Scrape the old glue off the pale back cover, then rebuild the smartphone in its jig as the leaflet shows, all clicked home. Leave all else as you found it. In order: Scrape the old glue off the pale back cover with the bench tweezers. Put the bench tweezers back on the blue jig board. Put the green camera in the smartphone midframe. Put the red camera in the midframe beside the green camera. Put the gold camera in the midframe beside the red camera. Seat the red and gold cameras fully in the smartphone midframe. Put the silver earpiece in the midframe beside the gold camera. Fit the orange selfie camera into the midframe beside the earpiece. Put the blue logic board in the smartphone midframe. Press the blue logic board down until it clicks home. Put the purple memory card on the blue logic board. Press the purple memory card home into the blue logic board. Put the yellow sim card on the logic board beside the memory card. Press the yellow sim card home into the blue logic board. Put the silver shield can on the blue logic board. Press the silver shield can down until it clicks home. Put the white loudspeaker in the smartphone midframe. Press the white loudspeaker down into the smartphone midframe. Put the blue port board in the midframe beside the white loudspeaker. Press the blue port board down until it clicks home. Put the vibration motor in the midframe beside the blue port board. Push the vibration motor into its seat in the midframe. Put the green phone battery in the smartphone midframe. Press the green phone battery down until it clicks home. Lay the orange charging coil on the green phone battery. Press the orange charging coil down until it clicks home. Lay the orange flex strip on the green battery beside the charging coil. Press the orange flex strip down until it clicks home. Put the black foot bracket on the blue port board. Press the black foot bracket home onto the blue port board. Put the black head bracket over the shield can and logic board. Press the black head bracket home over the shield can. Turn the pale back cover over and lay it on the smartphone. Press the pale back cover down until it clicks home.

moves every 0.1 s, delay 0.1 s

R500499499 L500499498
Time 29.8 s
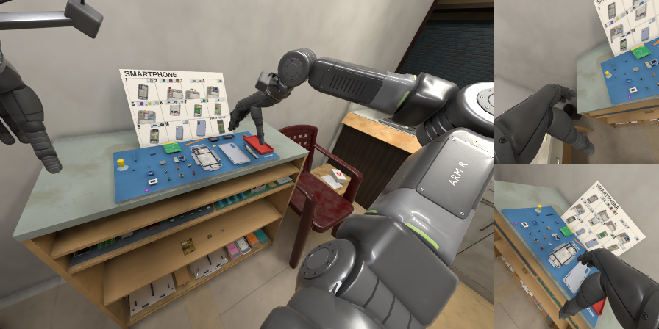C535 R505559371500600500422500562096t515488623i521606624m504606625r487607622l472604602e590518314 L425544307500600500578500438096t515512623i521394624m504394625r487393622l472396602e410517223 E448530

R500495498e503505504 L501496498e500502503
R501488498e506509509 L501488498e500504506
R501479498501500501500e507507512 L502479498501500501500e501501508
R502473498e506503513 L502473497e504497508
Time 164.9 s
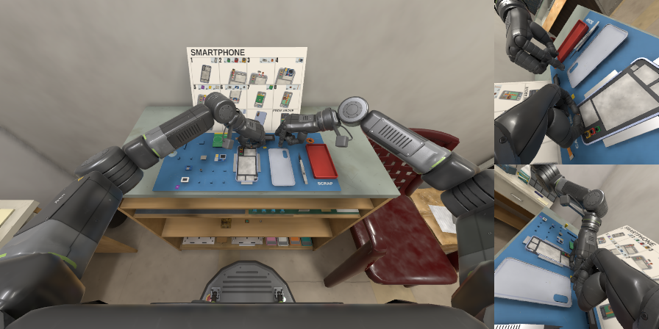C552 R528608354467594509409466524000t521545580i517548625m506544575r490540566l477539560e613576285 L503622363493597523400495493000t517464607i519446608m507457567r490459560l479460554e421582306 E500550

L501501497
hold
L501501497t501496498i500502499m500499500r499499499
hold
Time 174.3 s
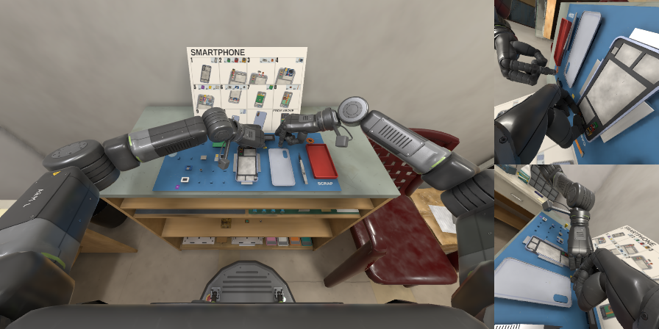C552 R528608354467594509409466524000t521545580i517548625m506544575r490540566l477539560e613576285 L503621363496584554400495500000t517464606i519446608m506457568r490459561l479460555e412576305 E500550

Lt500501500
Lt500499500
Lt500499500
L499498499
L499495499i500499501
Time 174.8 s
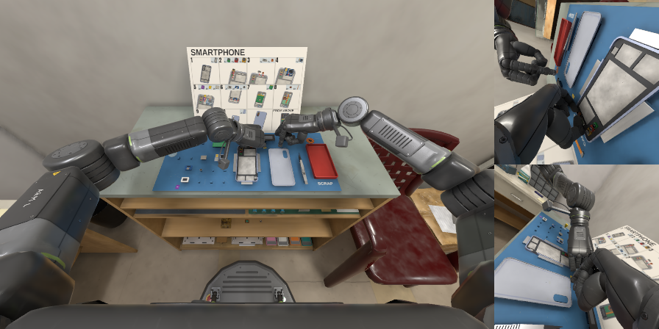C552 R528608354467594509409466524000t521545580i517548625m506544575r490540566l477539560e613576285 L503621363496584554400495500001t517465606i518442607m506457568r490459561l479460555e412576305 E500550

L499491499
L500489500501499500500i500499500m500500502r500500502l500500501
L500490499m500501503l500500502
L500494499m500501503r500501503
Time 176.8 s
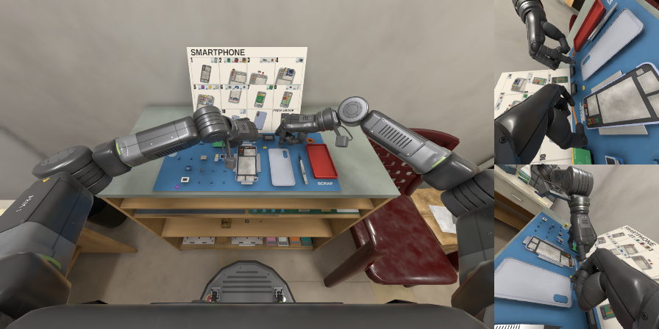C552 R528608353467594509409466524000t521545580i517548625m506544575r490540566l477539560e613576285 L496614360488589543408506461023t517479607i516427608m506457574r490460566l479461560e407578302 E500550

L483499492493471490500
L482498492493472490500e497508494
L481498491493472491500e497507495
L481498492493472491500e499507496
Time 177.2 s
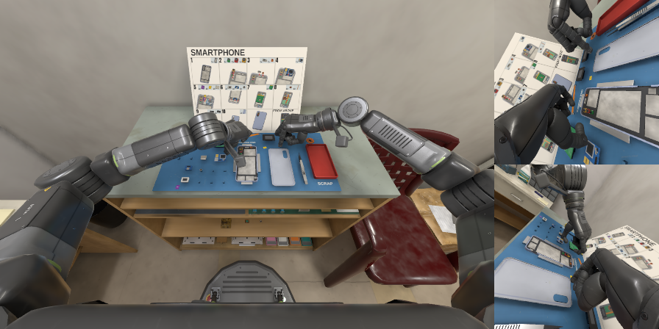C552 R528608354467594509409466524000t521545580i517548625m506544575r490540566l477539560e613577285 L489614356486595528432512428023t517479607i516427608m506457574r490460566l479461560e405583299 E500550

R499499499 L481500491493471491500e500509496
L481499492493471491500
L481499492493471491500
L482499492493472491500
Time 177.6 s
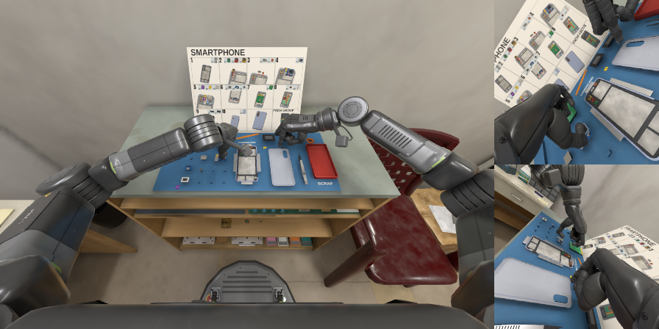C552 R528608354467594509409466524000t521545580i517548625m506544575r490540566l477539560e613576285 L481614353490598514466510406023t517479607i516427608m506457574r490460566l479461560e405586297 E500550

L483499492494473492500
L484500493494475492500
L488505494495481494500
L492512496497489497500
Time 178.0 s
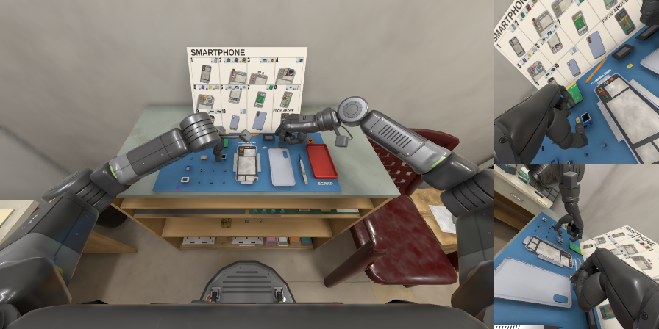C552 R528608354467594509409466524000t521545580i517548625m506544575r490540566l477539560e613576285 L475614350499600504503504400023t517479607i516427608m506457574r490460566l479461560e405590296 E500550

L496514497
hold
L499502499
hold
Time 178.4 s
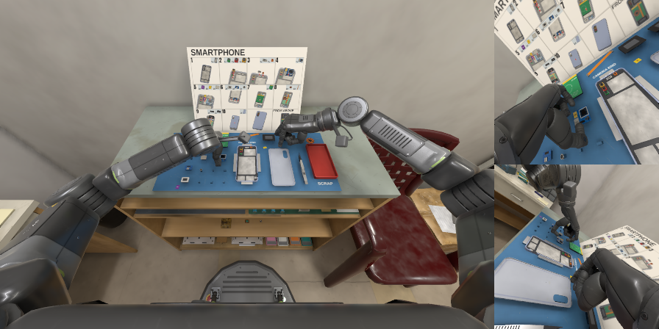C552 R528608354467594509409466524000t521545580i517548625m506544575r490540566l477539560e613576285 L474619349500600502508502400023t517479607i516427608m506457574r490460566l479461560e405592294 E500550

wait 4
L500504499500501500500
L500509500t500497500i500503500
L500509499t501495500i501505500
Li501505500
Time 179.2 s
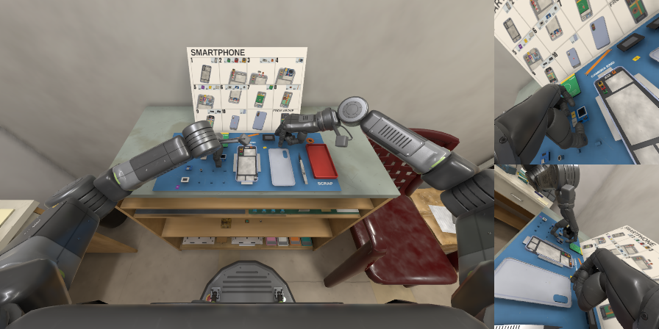C552 R528608354467594509409466524000t521545580i517548625m506544575r490540566l477539560e613576285 L474621349500600502507502400021t517478607i517428608m506457574r490460566l479461560e405593293 E500550

Lt500497500i500505500
Lt500499500i501505500
Lt499503500i500505500
Li501505500
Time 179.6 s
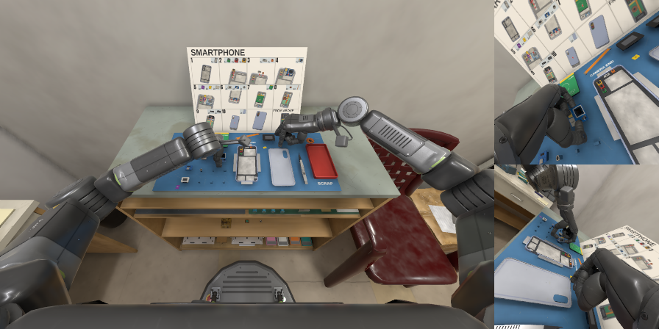C552 R528608354467594509409466524000t521545580i517548625m506544575r490540566l477539560e613576285 L474622349500600502507502400014t517475607i518434608m506457574r490460566l479461560e405593293 E500550

Li500505500
Li501505500
Li500505500
Lt500498499i500501499
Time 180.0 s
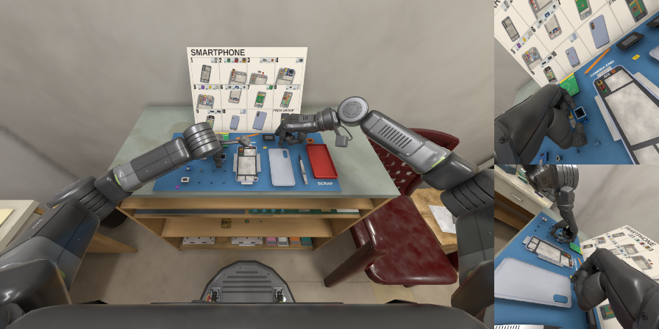C552 R528608354467594509409466524000t521545580i517548625m506544575r490540566l477539560e613576285 L474622349500600502507502400015t516478607i518439608m506457574r490460566l479461560e405593293 E500550

Lt500496499i500503498m500500498r500500498l500499498
Lt501495499i501502498m500500497r500500497l500500497
Lm500500497
Lt501499500i500501501m500500502r500500502l500500501
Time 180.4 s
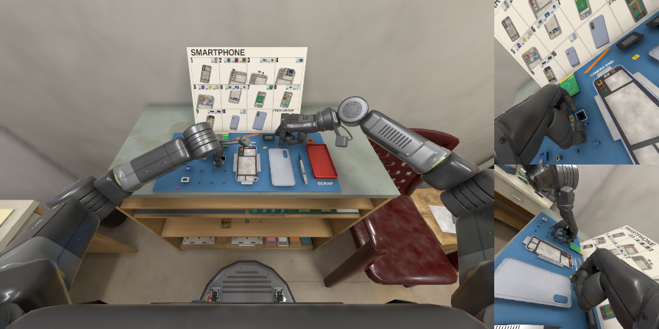C552 R528608354467594509409466524000t521545580i517548625m506544575r490540566l477539560e613576285 L474622349500600502507502400009t517474606i519442606m506456572r490460564l479461558e405593293 E500550

Lt500496501i500503502
hold
Lt500495500i500499500l500500501
Lt501495500i500499499
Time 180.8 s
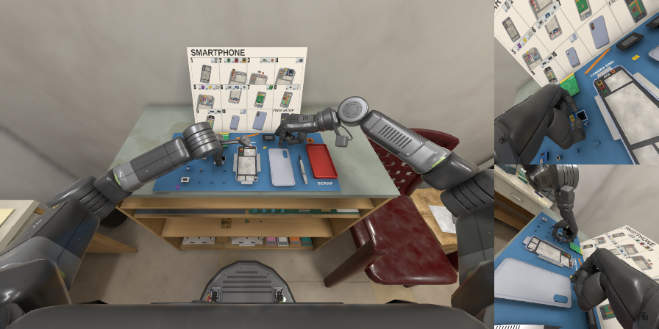C552 R528608354467594509409466524000t521545580i517548625m506544575r490540566l477539560e613576285 L474621349500600502507502400005t517471607i519444609m506457574r490460566l479461559e405593293 E500550

Lt501495500
Lt500495500
Lt500496500
Lt500497500
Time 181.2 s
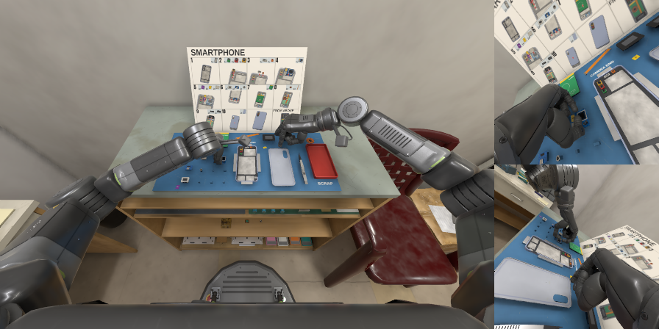C552 R528608354467594509409466524000t521545580i517548625m506544575r490540566l477539560e613577285 L474622349500600502507502400001t518465606i519442608m506456575r490460566l479461559e405593293 E500550

Lt500497500
hold
Lt500498500
Lt500498500
Lt500497500
hold
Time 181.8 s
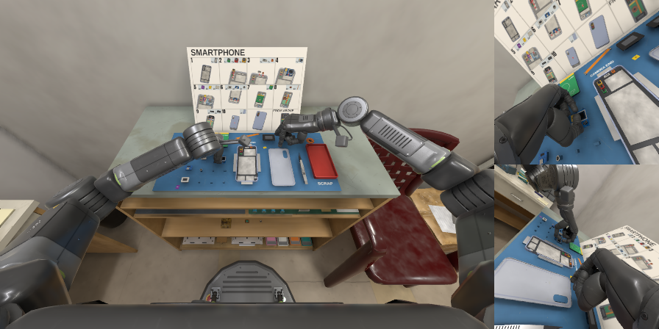C552 R528608354467594509409466524000t521545580i517548625m506544575r490540566l477539560e613576285 L474622349500600502507502400000t518461606i519442608m506456575r490460566l479461559e405593293 E500550

Lt500497500
Lt500501500i500501500
Lt500499499i500503499m500500498r500500498l500500499
Lm500500497r500500497l501500497
Li500503499m500500497
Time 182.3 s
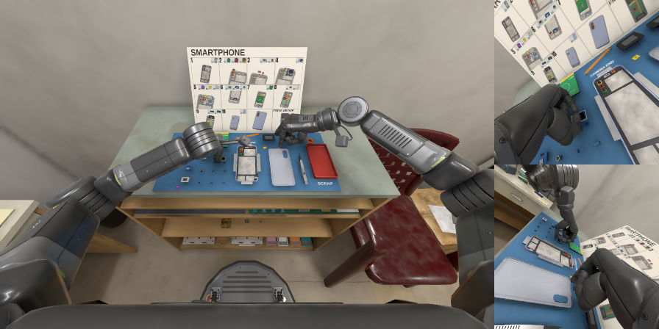C552 R528608354467594509409466524000t521545580i517548625m506544575r490540566l477539560e613576285 L474622349500600502507502400000t518459606i519443608m506456574r490460566l478461559e405593293 E500550

Lt500499499m500500497r500500497
Lm500500497r500500497l500500498
Lm500500497l500500498
Lt500499500m500500497r500499498l500499498
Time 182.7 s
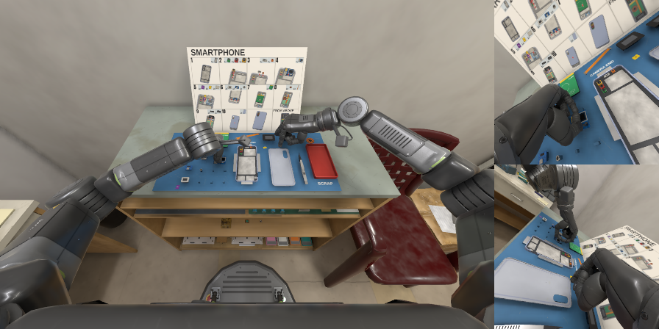C552 R528608354467594509409466524000t521545580i517548625m506544575r490540566l477539560e613576285 L474622349500600502507502400000t518458605i519445607m507456570r490460562l479461556e405593293 E500550

hold
Lt500504501i500496500m499500500r499500500l500500501
Lt499513502i498488501m500500502r499500502l500501502
Lt499520502i498483501m500499504r500501505l500502503
Lt499519501i498485500m500499504l501501503
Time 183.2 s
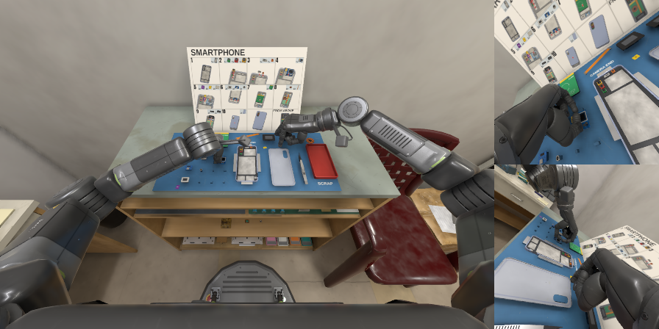C552 R528608354467594509409466524000t521545580i517548625m506544575r490540566l477539560e613576285 L474622349500600502507502400000t517462606i519441607m506456568r490460561l479461555e405593293 E500550

Lt499515501m500500505r500500502l500500502
Lt500509500r500500502
Lt500502499i500499500l500500501
L500497500t500498499r500500501l500500501
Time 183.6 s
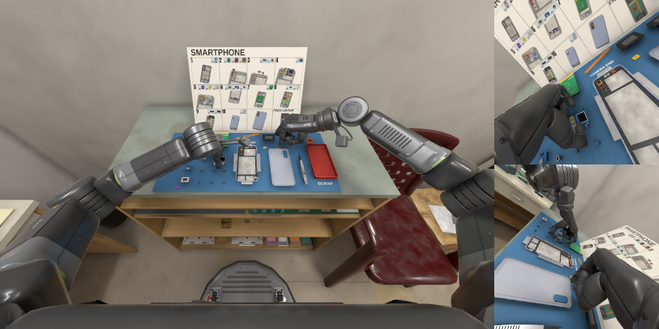C552 R528608354467594509409466524000t521545580i517548625m506544575r490540566l477539560e613576285 L474622349500600502507502400025t516482607i517427607m506456574r490460565l478461558e405593293 E500550

L499491500t500497500
L499486500e499492504
L499488499e498492503
hold
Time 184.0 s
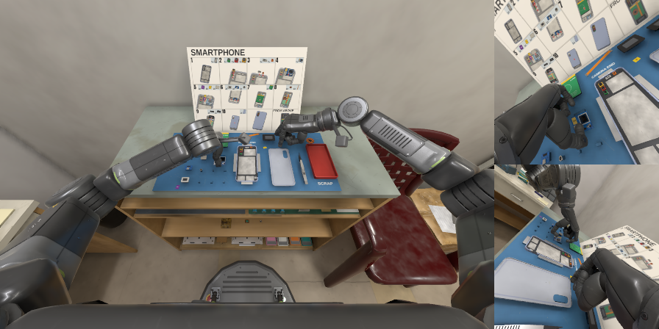C552 R528608354467594509409466524000t521545580i517548625m506544575r490540566l477539560e613576285 L474619349500600502507502400024t516480606i517426607m506456574r490460566l478461559e405592294 E500550

hold
hold
hold
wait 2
L500497498501506501500t499504500i499496500
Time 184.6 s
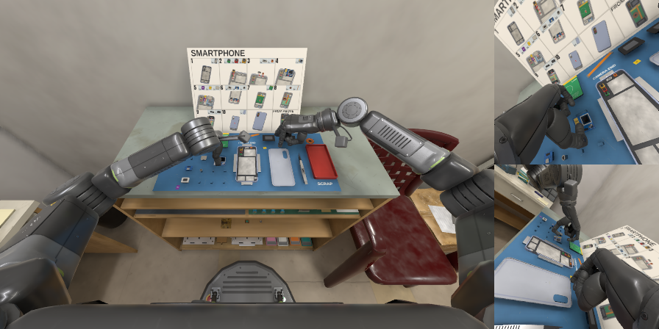C552 R528609354467594509409466524000t521545580i517548625m506544575r490540566l477539560e613577285 L474618349500600502507502400023t516480607i517426607m506456574r490460566l478461559e405591294 E500550

L501495498503514502500
L501495497505522504500
L500497497505526504500
L500499496506528505500t500501500
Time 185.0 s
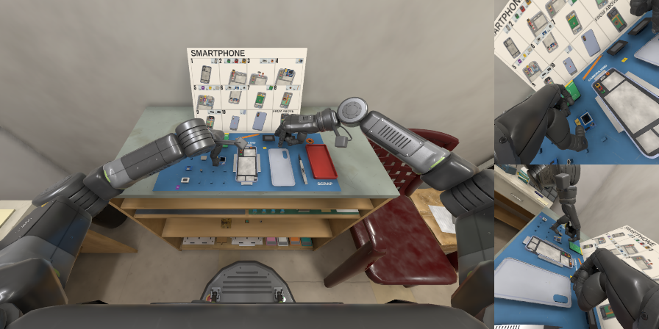C552 R528608354467594509409466524000t521545580i517548625m506544575r490540566l477539560e613577285 L475617349497600506486506401029t516483607i516423607m506456574r490460566l478461559e402590293 E500550

L500499496506529505500
L501499496506529505500
L500499497506529505500
L500499497506529505500
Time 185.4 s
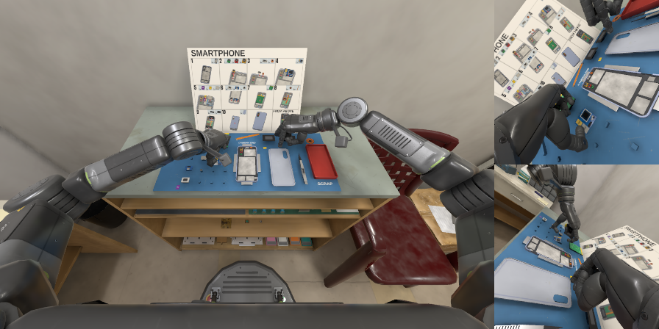C552 R528608354467594509409466524000t521545580i517548625m506544575r490540566l477539560e613577285 L475617348494599516449511415029t516484607i516422607m506456574r490460566l478461559e395587289 E500550

L500499496506529505500
L500499496505528505500e486485496
L500499497505529505500
L500499497506529505500
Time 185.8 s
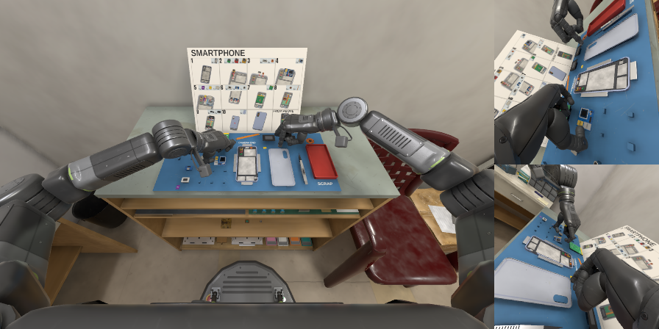C552 R528608354467594509409466524000t521545580i517548625m506544575r490540566l477539560e613576285 L475617348495596526419511442029t516484607i516422607m506456574r490460566l478461559e389582287 E500550

L500499497506529505500
L499500497506529505500
L500500497506528505500
L500503497504523504500
